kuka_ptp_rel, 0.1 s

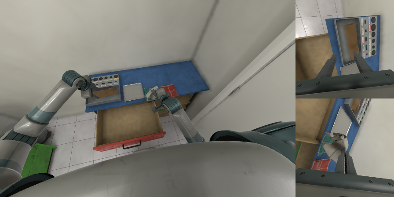R joints -6 14 -19 129 -1 -64 97, 553 -146 977, 81 17 -56, 52 24 82, 4. L joints 37 39 -44 110 40 -92 -44, 623 262 982, 35 -2 -94, 94 0 35, 63. Torso joints 897. Base. Head -12 58. Camera 121 -10 1607, 51 -11 -85, -21 -98 0

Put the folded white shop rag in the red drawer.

R: PTP_REL {A1 -0.10, A2 0.30, A3 0.24, A4 -0.01, A5 0.41, A6 0.24, A7 0.07}
R: GRIP(6.5)
L: PTP_REL {A1 0.16, A2 -0.28, A3 -0.17, A4 0.07, A5 -0.21, A6 -0.34, A7 0.20}
SET_base({forward 0.0, left 9.0, turn_left -0.02})
